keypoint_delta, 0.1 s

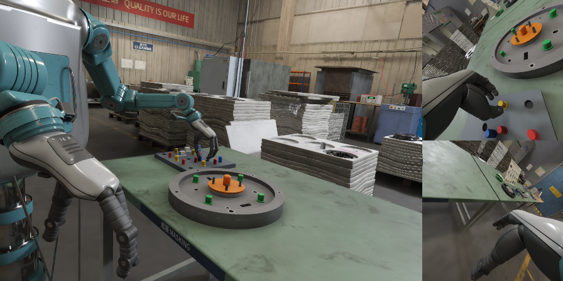R -131 205 289, 0 100 0, 94 0 -34, 96, tips 15 -12 123, 21 106 124, 4 106 125. L -3 280 1007, 0 100 -1, -95 0 32, 24, tips 15 -27 125, 23 -67 125, 7 -67 126. Base. Camera 342, 2 21 98, 100 -9 0

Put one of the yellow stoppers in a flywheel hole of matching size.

R500500500 L500505500496500504505500501t500500500i500500500m500500499 B500500500
